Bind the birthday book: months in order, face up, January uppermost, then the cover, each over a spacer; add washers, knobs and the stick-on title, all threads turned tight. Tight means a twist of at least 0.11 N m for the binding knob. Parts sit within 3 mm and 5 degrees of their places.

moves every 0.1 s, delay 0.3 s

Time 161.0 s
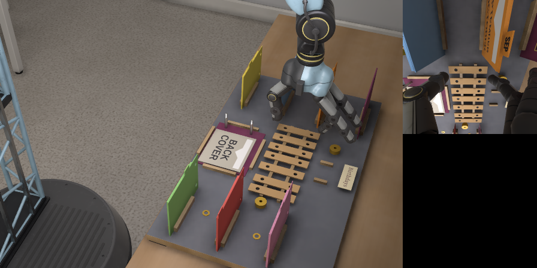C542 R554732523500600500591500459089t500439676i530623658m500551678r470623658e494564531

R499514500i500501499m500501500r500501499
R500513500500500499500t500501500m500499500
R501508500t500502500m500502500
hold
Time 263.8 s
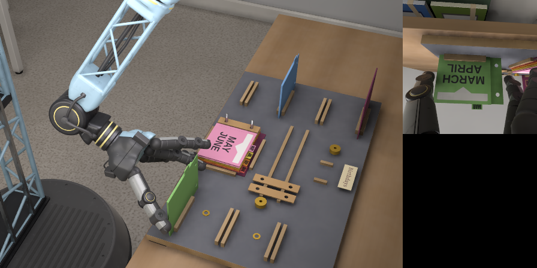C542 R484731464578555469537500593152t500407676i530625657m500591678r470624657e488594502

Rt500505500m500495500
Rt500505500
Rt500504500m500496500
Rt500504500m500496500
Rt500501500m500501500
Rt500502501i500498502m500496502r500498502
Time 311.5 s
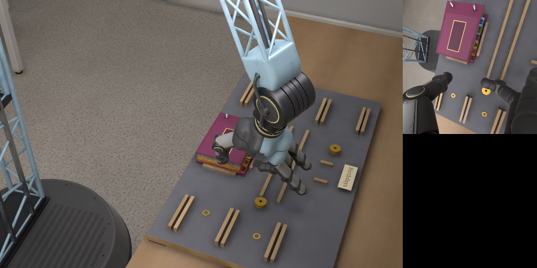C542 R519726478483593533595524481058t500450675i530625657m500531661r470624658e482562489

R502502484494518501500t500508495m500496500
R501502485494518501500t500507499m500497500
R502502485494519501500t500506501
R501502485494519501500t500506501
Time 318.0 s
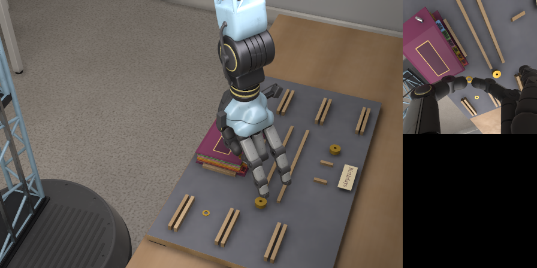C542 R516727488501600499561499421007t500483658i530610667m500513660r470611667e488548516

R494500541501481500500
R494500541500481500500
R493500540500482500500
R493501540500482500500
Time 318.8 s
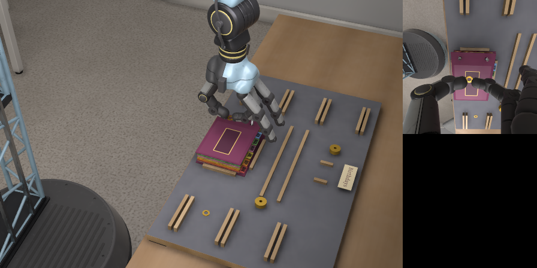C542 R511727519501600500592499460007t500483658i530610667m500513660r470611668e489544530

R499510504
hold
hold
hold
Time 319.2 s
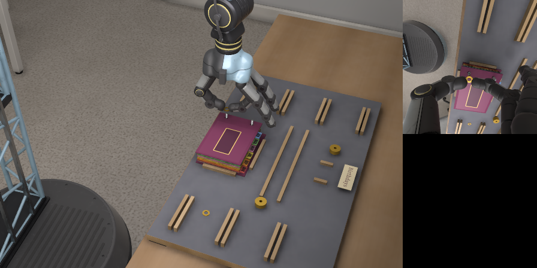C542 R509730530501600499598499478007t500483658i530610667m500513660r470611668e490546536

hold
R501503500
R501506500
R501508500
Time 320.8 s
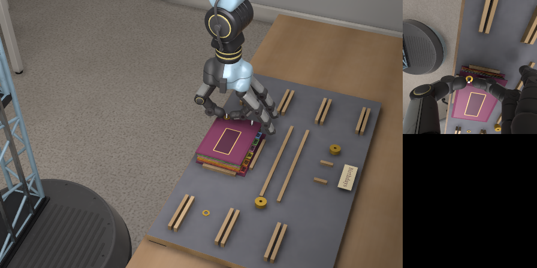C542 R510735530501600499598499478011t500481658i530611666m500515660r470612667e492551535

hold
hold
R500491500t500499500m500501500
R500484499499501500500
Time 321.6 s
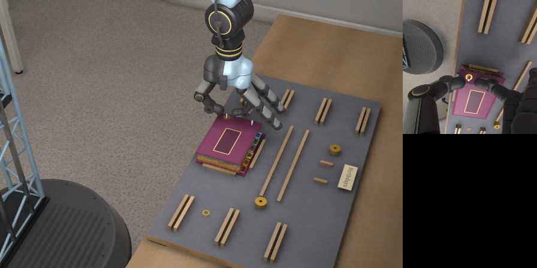C542 R510733530501600499598499478017t500479658i530624657m500519661r470624657e491548536

R494500473501517500500r500502498
R494500472500518500500
R494500470500519500500
R494501470500519500500
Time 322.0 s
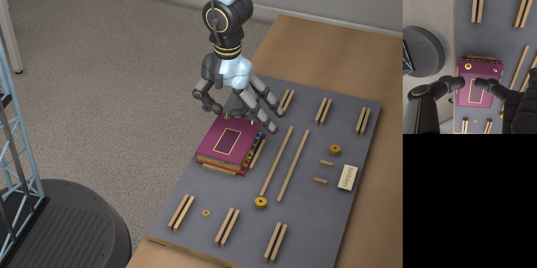C542 R509729524501600499593499464018t500478658i530624657m500519661r470621660e490545531

R494500471500519500500
R494500471500519500500
R494500471500520500500
R494500471500519500500
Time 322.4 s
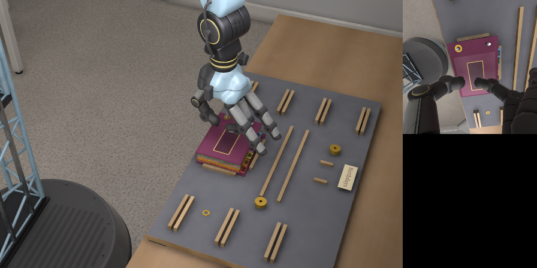C542 R506729512501600499581499441018t500478658i530624657m500519661r470623658e488545521

R495500470500519500500
R495500470500519500500
R494500471500519500500
R494500472500519500500e496502486
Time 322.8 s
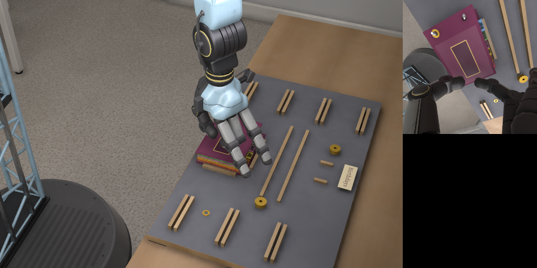C542 R504729502500600499564499423018t500478658i530624657m500519661r470623658e486546513

R494500471500519500500e497503489
R494501471500519500500e498504491
R495501471500519500500
R494501470499519500500
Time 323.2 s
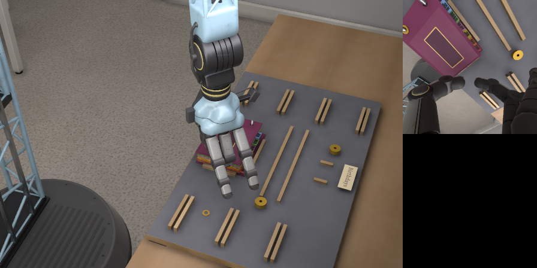C542 R502729488500600500538500408018t500478658i530624657m500519661r470623658e485547506

R494500471499519500500
R494500472499519500500
R495501473500518500500
R495503475500516500500
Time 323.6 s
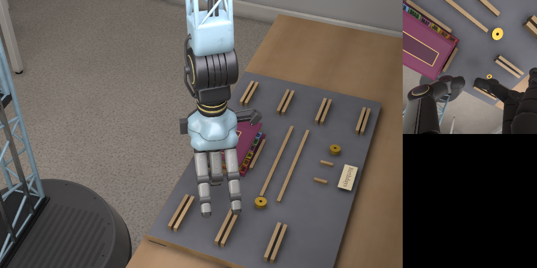C542 R500730478500600500515500401018t500478658i530624657m500519661r470623658e484548502

R496510480500513500500
R497517486500509500500
R498521493500505500500
R500518497
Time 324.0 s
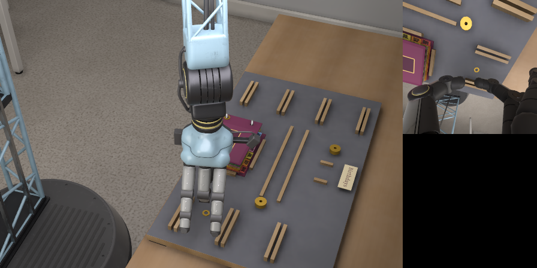C542 R498730467500600499489499401018t500478658i530624657m500519661r470623658e484551499

R500511500
hold
R500500500
hold
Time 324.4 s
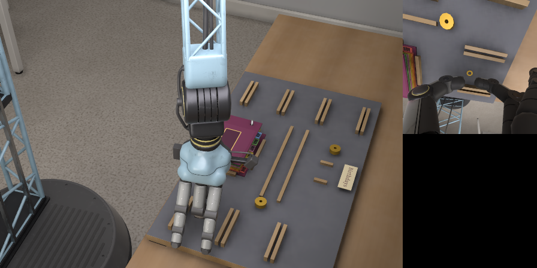C542 R497738461499600500477500403018t500478658i530624657m500519661r470623658e484558496

hold
R500505500
R500511500
R499514500
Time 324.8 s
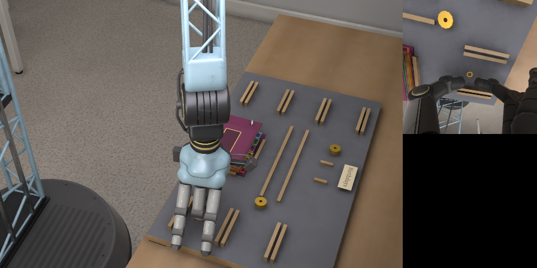C542 R497739461500600499478499403018t500478658i530624657m500519661r470623658e484559496

R499512500
R500509499
R500507500
R500504500
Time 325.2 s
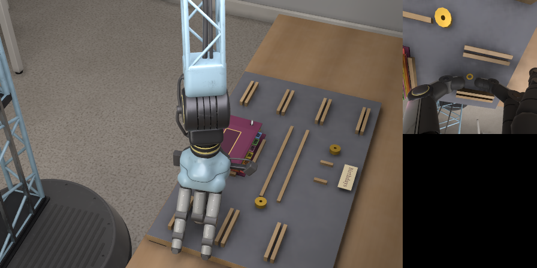C542 R497742462500600500478499403018t500478658i530624657m500519661r470623658e484562495

hold
hold
R500501500t500502500m500498500r500501498
Rt500505500m500495500
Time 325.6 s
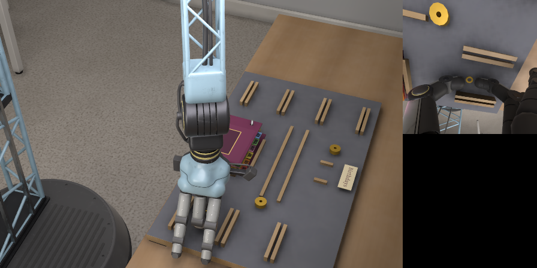C542 R497745461500600499478499403018t500478658i530624657m500519660r470623658e484565494

hold
Rt500504500m500495500
Rt500504500m500495500
Rm500495500
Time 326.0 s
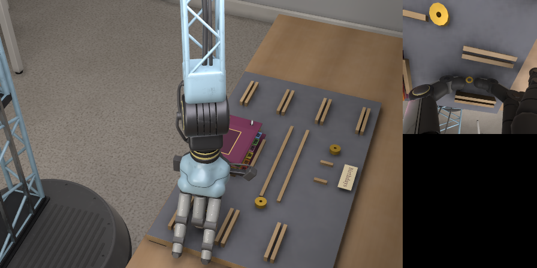C542 R497745461500600499478499403013t500480658i530624657m500517660r470620661e484565494

Rt500504500m500495500
Rt500500499i500499501m500497498r500504496
Rt500501498i500495504r500502499
Ri500494505r500500499
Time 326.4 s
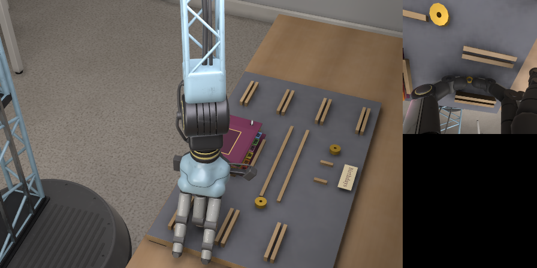C542 R497745461500600499478499403007t500483658i530624657m500514661r470619662e484565494

Rt500501499i500493505r500499500
Ri500494505r500496503
Ri500495504r500494504
Ri500496504m500497499r500494505
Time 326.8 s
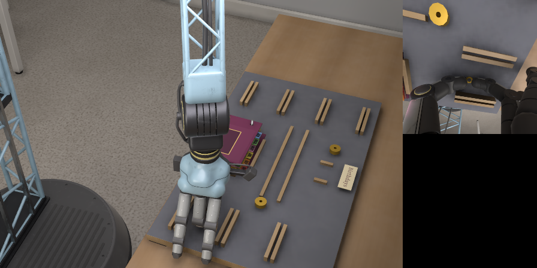C542 R497745461500600499478499403007t500482658i530619661m500513660r470618662e484565494

R500498501i500496503r500495503
R500492501
R502485505499499500500i500499500
R505479511499497500500i500499501
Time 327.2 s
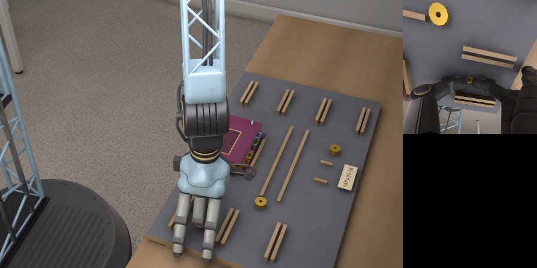C542 R497745461500600499478499403008t500482657i530614665m500513660r470613666e484565494

R509475522500494501500
R514472531500492501500
R519473540500491500500i500500499
R521478546500489500500
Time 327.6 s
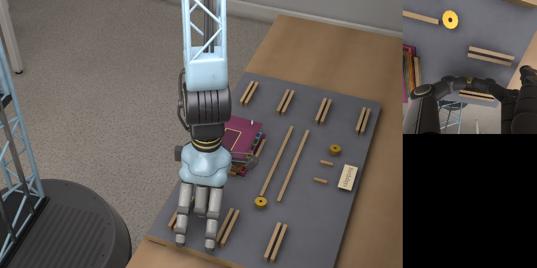C542 R498739464500600499480499402007t500482658i530612667m500513660r470610667e484560496

R522485549501488500500i500500499e510487548
R524491551501488501500e510493548
R524496552500488500500e509498546
R524499552500487500500e507499544
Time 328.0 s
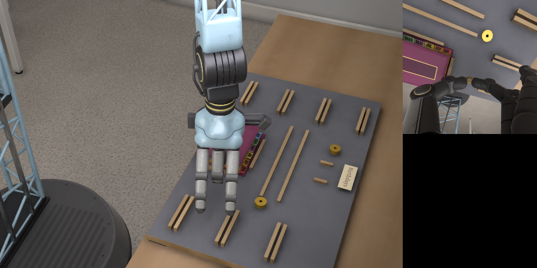C542 R505729481500600499494499400007t500482658i530611667m500513660r470610667e487550510

R523500551500487500500e506502545
R524500551501488500500e505504545
R522500548501489500500e503503542
R519501543500490500500e502504537
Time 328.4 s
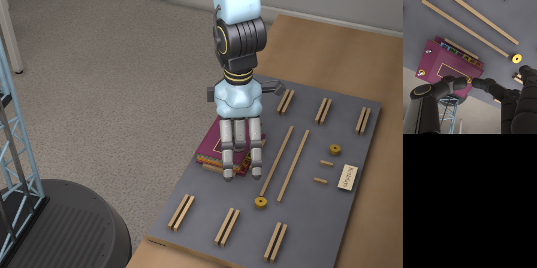C542 R515727502500600499512499401007t500482658i530611667m500513660r470610667e490548529

R514505531500492499500e502508526
R509510518500495499500e503512513
R503512507e502510504
R501507502e501505499
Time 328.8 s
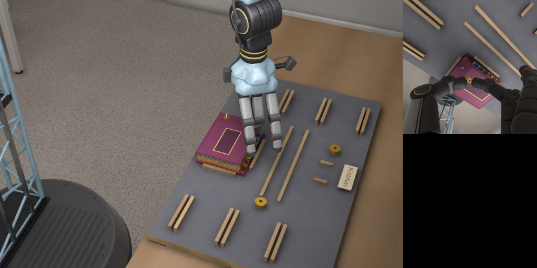C542 R523727520500600499527499404007t500482658i530611667m500513660r470610667e492549546

Re500500497
hold
hold
hold
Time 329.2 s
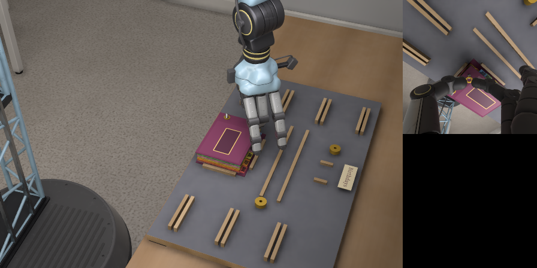C542 R525731524501600499529499404007t500482658i530611667m500513660r470610667e492553551

R500503500500499501500
R500506501
R500508501
R500507500
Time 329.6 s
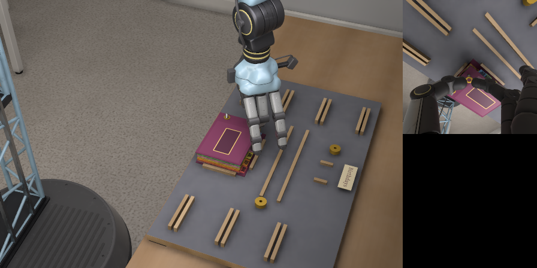C542 R525731524501600499529499404007t500482658i530611667m500513660r470610667e492553550

R499507499
R499507499i500500501
R500505500t500501500i500500501m500499500
Rt500499500i500499500m500501500
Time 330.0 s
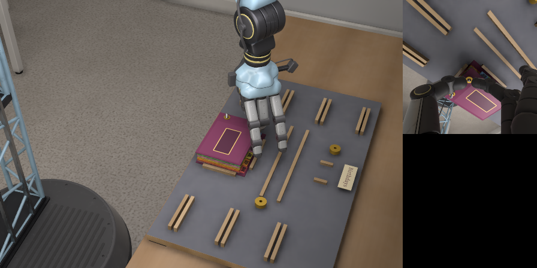C542 R525734524500600499530499405007t500482658i530611667m500513660r470610667e493556551

Ri500499500
Rt500498500m500502500
Rt500496500i500508495m500505500r500507496
Rt500498500i500510493r500509493
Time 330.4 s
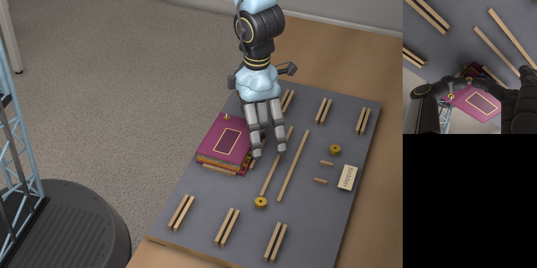C542 R525735524500600499530499405008t500482658i530610668m500513660r470610667e493558550

Ri500511492r500510493
Ri500507494r500507494
Ri500505496r500505496
hold
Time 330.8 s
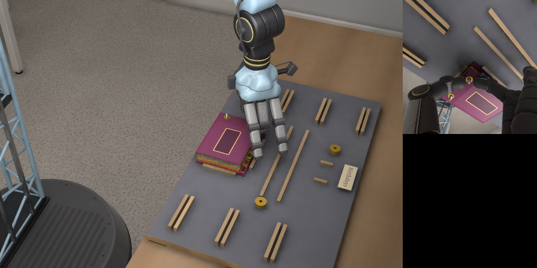C542 R525735524500600499530499405014t500479658i530616664m500517660r470616664e493558550

hold
R500491500t500499500m500501500r500504496
R500483500
R503482499500496500500
R505489498500492501500t500498500m500501500r500504496
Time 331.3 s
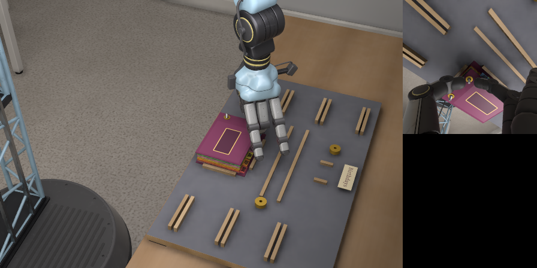C542 R525735524500600499530499405016t500479658i530625657m500518660r470622659e493558550

R510494496500488501500t500495500m500505500
R512498495500485500500
R514499495500482500500
R516500495500481500500
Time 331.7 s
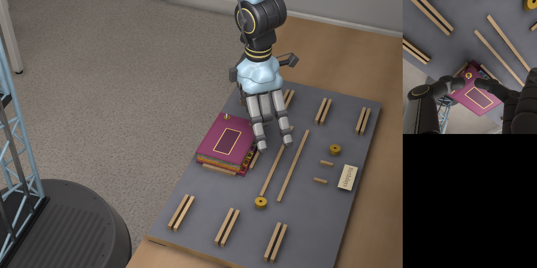C542 R526730524500600499535499406018t500478658i530625657m500519660r470622660e492553551

R517500495500480500500
R516500495500480499500
R516499494500480499500
R515499494500481500500
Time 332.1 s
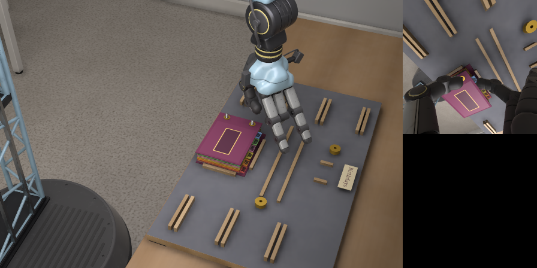C542 R531729522500600499556500417026t500474657i530625657m500524660r470622660e493554549

R516499495500480500500
R516500496500480500500
R516500495500480500500
R516500494500481500500
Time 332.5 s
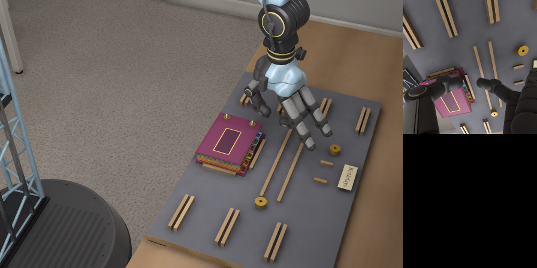C542 R538729519500600499577499436027t500474657i530625657m500524660r470622660e493556546

R516499494500481500500
R517499495500480500500
R516499495500480500500
R516500495500480500500
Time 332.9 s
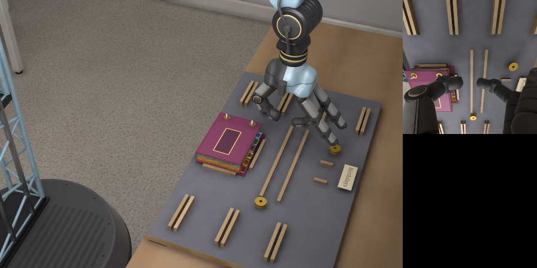C542 R545729518500600499592500460027t500474657i530625657m500524660r470622660e494558542

R515500494500480500500
R516500495500480499500
R517499495500481499500
R516499495500481500500e501509492
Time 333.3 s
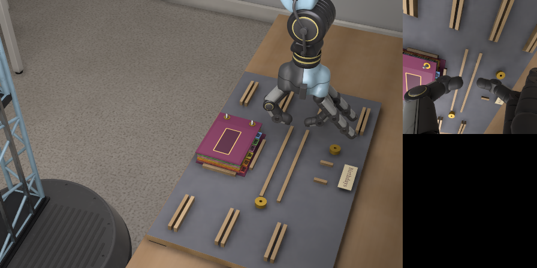C542 R551729516500600499599500488027t500474657i530625657m500524660r470622660e494561538

R516499495500480500500e502511492
R516500495500480500500e500509491
R516500495500480500500e500510489
R516499494500481500500e500510489
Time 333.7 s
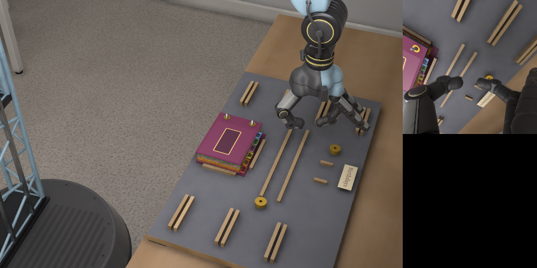C542 R558728514500600499599500516027t500474657i530625657m500524660r470622660e494564534

R516500495501481500500e499510489
R516500495501480500500
R515501495500481500500
R515503495500482499500
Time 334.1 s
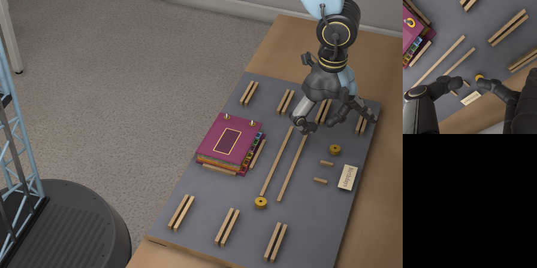C542 R565728512500600499590500543027t500474657i530625657m500524660r470622660e495568530

R512509497500485499500
R509513496500488500500
R505518498500494500500
R503518499500498499500
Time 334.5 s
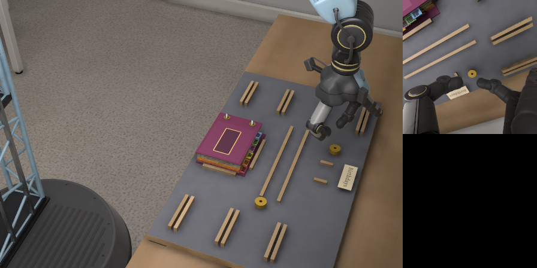C542 R570729510500600500578500563027t500474657i530625657m500524660r470622660e495574526

R500512501
R500504500
hold
hold
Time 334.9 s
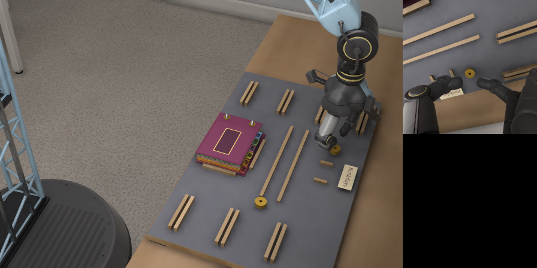C542 R574734509500600500568500573027t500474657i530625657m500524660r470622660e495583524

R500503501500497500500
R500506501500495500500
R499508500500493500500
R500508500500493499500
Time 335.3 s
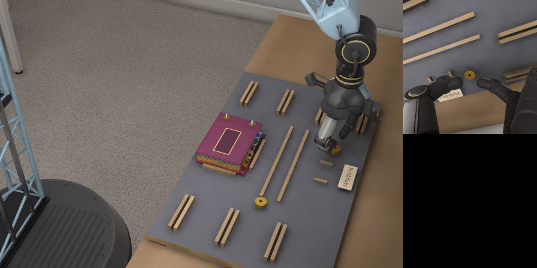C542 R574736509501600500568499573027t500474657i530625657m500524660r470622660e495583524

R500509500500495499500
R500510500500497500500
R500507500
hold
